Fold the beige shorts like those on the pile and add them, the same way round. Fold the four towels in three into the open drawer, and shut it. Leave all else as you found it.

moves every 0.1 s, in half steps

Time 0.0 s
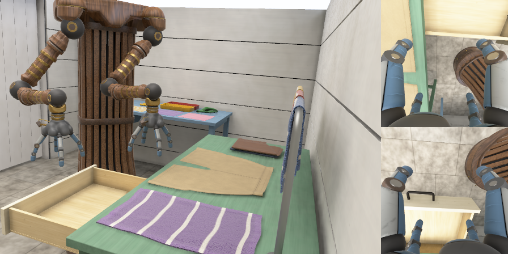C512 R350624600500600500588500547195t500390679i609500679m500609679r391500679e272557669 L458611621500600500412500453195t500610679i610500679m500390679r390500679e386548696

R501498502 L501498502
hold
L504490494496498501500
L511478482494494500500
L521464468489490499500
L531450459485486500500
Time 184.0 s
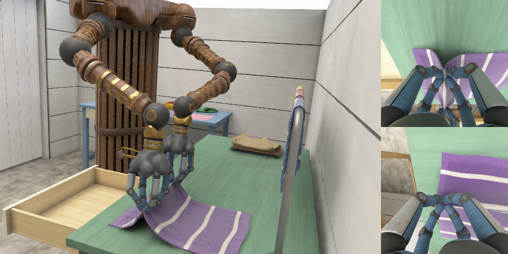C512 R472612467494598483590512541009t500486677i511497676m498514676r486501677e396498531 L492612521494598484590512541013t500518675i512498673m501485674r485501674e544511621

R498458507 L500458506e509478495
R497458505e503478495 L498458507e508476493
R497458505 L497458505
R497458503 L497458505
R497460505 L496460508
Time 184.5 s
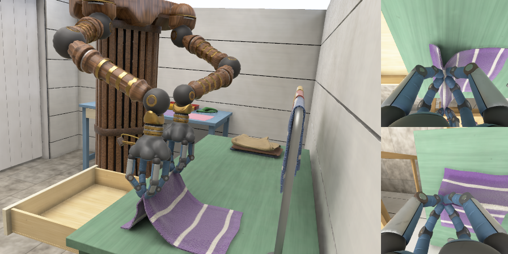C512 R471601467494598483590512541009t500486677i511497676m498514676r486501677e391491529 L491601522494598484590512541013t500518675i512498673m501485674r486501674e548505621

R496458506 L498460507
R496456506 L496458508
R494458508e497478497 L494458508
R490458509e496476495 L491458511
R489456510 L489456512e504478494
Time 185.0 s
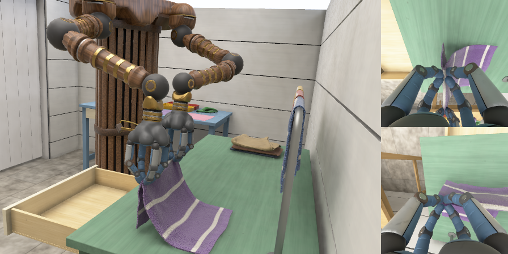C512 R470590469494598483590512541009t500486677i511497676m498514676r486501677e387484527 L490590523494598484590512541013t500518675i512498673m501485674r486501674e551501621

R488456514 L488456514e504476494
R487454513 L488456514
R486456515 L486456515
R484456516 L484458516
R482458516 L485460518
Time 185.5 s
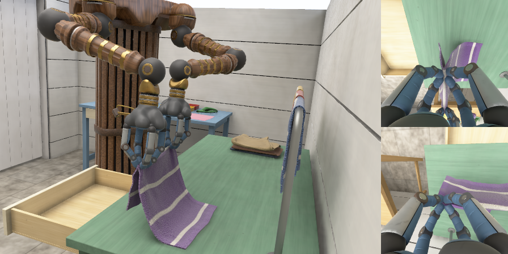C512 R466578472494598483590512541009t500486677i511497676m498514676r486501677e379477527 L486579526494598484590512541013t500518675i512498673m501485674r486501674e553495621

R483460518 L483460518
R481460519 L483460518e501482496
R481462519 L481462519e501480496
R481466519 L479466519e498484494
R479468519e485478500 L479468519e496492495
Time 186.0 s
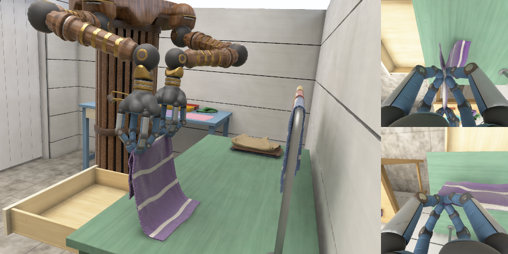C512 R461569476494598483590512541009t500486677i511497676m498514676r486501677e371471527 L481569530494598484590512541013t500518675i512498673m501485674r486501674e554490620

R479470519 L479470519e496490495
R478472517 L480474521e496490495
R479474519 L480476521e496490495
R478478522 L479480519
R477480520 L477480520
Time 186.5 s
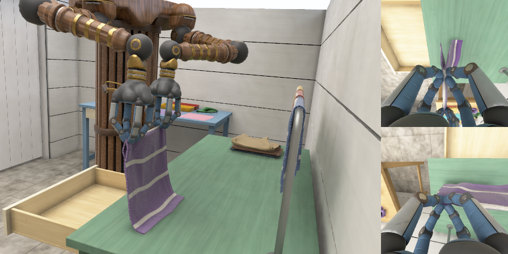C512 R455562481494598483590512541009t500486677i511497676m498514676r486501677e364465528 L475562535494598484590512541013t500518675i512498673m501485674r486501674e554487619

R475482521 L474480523
R477484520 L478484522
R488490514 L490492514
hold
hold
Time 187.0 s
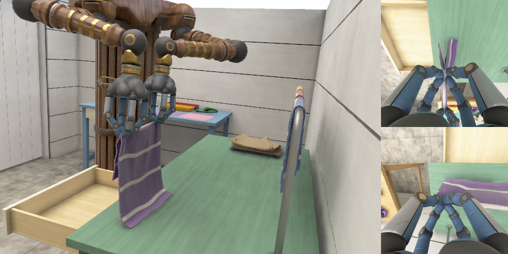C512 R450559484494598484590512541009t500486677i511497676m498514676r486501677e359463530 L470559538494598484590512541013t500518675i512498673m501485674r486501674e553486619

hold
hold
R485490513 L486490515
R472484524 L473484526
R467480529 L466482530e491488490
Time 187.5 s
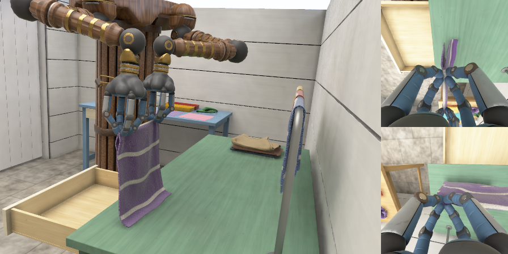C512 R448558486494598484590512541009t500486677i511497676m498514676r486501677e355462531 L468558540494598484590512541013t500518675i512498673m501485674r486501674e553486618

R466482530e473486509 L466482530e491490490
R467484528e474486510 L467484529e486496490
R467486528e472490511 L467486529e486498490
R466486526 L467488528
R464488526 L465488528
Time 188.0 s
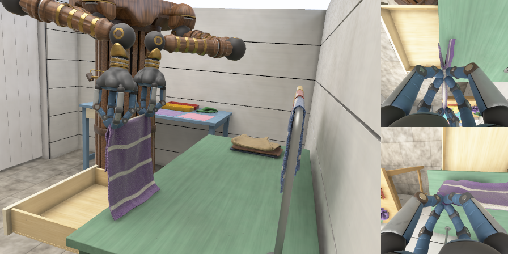C512 R438554493494598483590512541009t500486677i511497676m498514676r486501677e345458534 L458554548494598484590512541013t500518675i512498673m501485674r486501674e550483616

R464490526 L464490526
R464492526 L464492526
R466494524 L466494524
R465496522e475494512 L468496523
R467498521e475490514 L466498524
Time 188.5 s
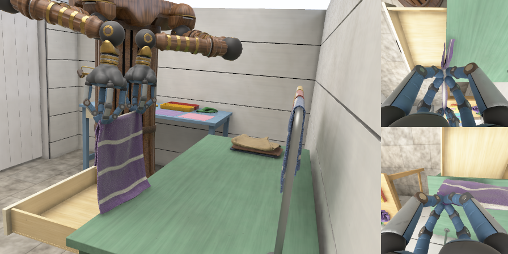C512 R429553499494598483590512541009t500486677i511497676m498514676r486501677e336456539 L449553554494599484590512541013t500518675i512498673m501485674r486501674e546483613

R467500521e475496514 L467502521e479498486
R464504520 L467504521e477502486
R464504520 L464504520e475504487
R465510522 L463512522
R466510519 L465510522
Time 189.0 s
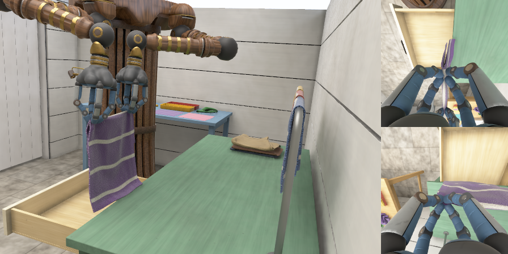C512 R419555504494598484590512541009t500486677i511497676m498514676r486501677e327455544 L439555558494599484590512541013t500518675i512498673m501485674r486501674e540484609

R464512520 L467512521
R464514520 L467514521
R466514519 L464516520
R466516519 L464516520
R466518517 L464516520
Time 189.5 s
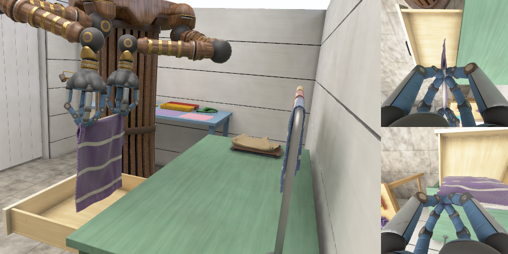C512 R409559509494598484590512541009t500486677i511497676m498514676r486501677e319457550 L429559563494599484590512541013t500518675i512498673m501485674r486501674e533488606

R464518518 L466518519e474508490
R466516517 L468518519
R468516517 L468518517
R468518517e482504516 L468518517
R467518515 L468518517
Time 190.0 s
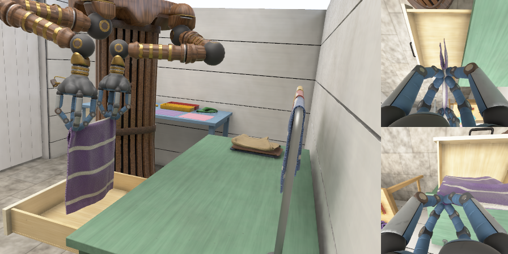C512 R400565513494599484590512541009t500486677i511497676m498514676r486501677e311459556 L420565567494599484590512541013t500518675i512498673m501485674r486501674e525491604

R469518514 L469518514
R469520514 L469520514
R471522514 L471522516
R471522514 L471524516
R471524516 L473526515e473510494
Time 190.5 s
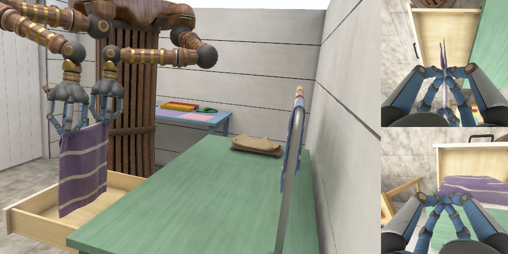C512 R391571516494599484590512541009t500486677i511497676m498514676r486501677e305462561 L411571570494599484590512541013t500518675i512498673m501485674r486501674e518495602

R473526513 L473526515
R473526513 L473526513
R475524512 L475526512
R484514509 L485516511
hold
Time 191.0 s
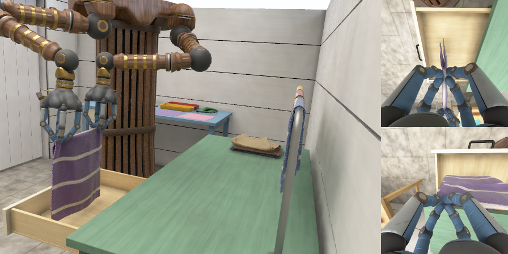C512 R384578518494599484590512541009t500486677i511497676m498514676r486501677e301465566 L405578573494599484590512541013t500518675i512498673m501485674r486501674e511499602

hold
R503498501
L501498502
hold
R503500501 L501500504
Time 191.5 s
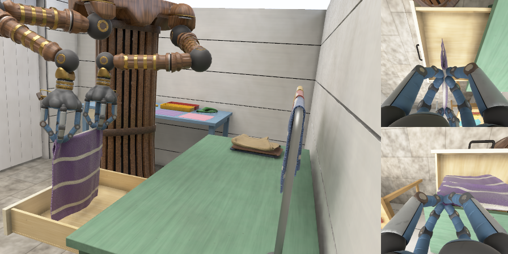C512 R385578518494599484590512541009t500486677i511497676m498514676r486501677e301465566 L405578573494599484590512541013t500518675i512498673m501485674r486501674e511499602

R510506499 L511508501
R520514496 L522516495
R525518494 L527518493
R525520494 L525518494
R523520495 L522520497
